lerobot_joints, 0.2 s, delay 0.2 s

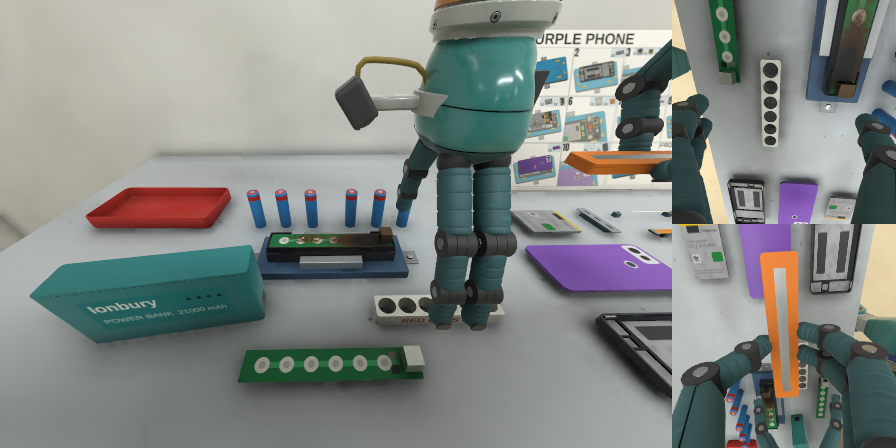R joints 96 89 -77 131 -83 79 63, 367 -263 171, -1 1 -100, -100 -2 1, 18, tips 0 -18 145, 12 17 146, -12 17 146. L joints 110 23 -90 101 -87 73 101, 349 -84 95, -4 -1 -100, 100 1 -4, 126, tips 0 74 145, 12 -73 146, -12 -74 146. Torso joints 445. Base. Head 0 38. Camera 191 0 237, 79 0 -62, 0 -100 0
{"right_j1.pos": 95.9, "right_j2.pos": 89.0, "right_j3.pos": -77.4, "right_j4.pos": 131.3, "right_j5.pos": -83.0, "right_j6.pos": 79.0, "right_j7.pos": 62.7, "right_grip.pos": 15, "right_thumb_x.pos": 0.0, "right_thumb_y.pos": -18.0, "right_thumb_z.pos": 145.3, "right_index_x.pos": 11.5, "right_index_y.pos": 17.5, "right_index_z.pos": 145.6, "right_middle_x.pos": -11.5, "right_middle_y.pos": 17.5, "right_middle_z.pos": 145.6, "left_j1.pos": 110.5, "left_j2.pos": 22.9, "left_j3.pos": -89.8, "left_j4.pos": 101.1, "left_j5.pos": -87.0, "left_j6.pos": 72.9, "left_j7.pos": 100.9, "left_grip.pos": 100, "left_thumb_x.pos": 0.0, "left_thumb_y.pos": 74.4, "left_thumb_z.pos": 145.5, "left_index_x.pos": 11.5, "left_index_y.pos": -73.3, "left_index_z.pos": 146.5, "left_middle_x.pos": -11.5, "left_middle_y.pos": -74.3, "left_middle_z.pos": 146.4, "t1.pos": 444.8, "forward.pos": 0.0, "left.pos": 0.0, "turn_left.pos": 0.0, "pan.pos": -0.1, "tilt.pos": 38.1}

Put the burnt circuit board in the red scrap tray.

{"right_j1.pos": 95.9, "right_j2.pos": 89.0, "right_j3.pos": -77.4, "right_j4.pos": 131.3, "right_j5.pos": -83.0, "right_j6.pos": 79.0, "right_j7.pos": 62.7, "right_grip.pos": 3, "right_thumb_x.pos": 0.0, "right_thumb_y.pos": 13.9, "right_thumb_z.pos": 128.3, "right_index_x.pos": 11.5, "right_index_y.pos": -6.3, "right_index_z.pos": 134.7, "right_middle_x.pos": -11.5, "right_middle_y.pos": -6.3, "right_middle_z.pos": 134.6, "left_j1.pos": 110.1, "left_j2.pos": 24.7, "left_j3.pos": -89.9, "left_j4.pos": 101.6, "left_j5.pos": -87.1, "left_j6.pos": 72.8, "left_j7.pos": 99.6, "left_grip.pos": 83, "left_thumb_x.pos": 0.0, "left_thumb_y.pos": 61.9, "left_thumb_z.pos": 145.3, "left_index_x.pos": 11.5, "left_index_y.pos": -60.6, "left_index_z.pos": 146.4, "left_middle_x.pos": -11.5, "left_middle_y.pos": -60.4, "left_middle_z.pos": 146.9, "t1.pos": 444.8, "forward.pos": -0.2, "left.pos": 0.0, "turn_left.pos": 0.0, "pan.pos": -0.1, "tilt.pos": 38.1}
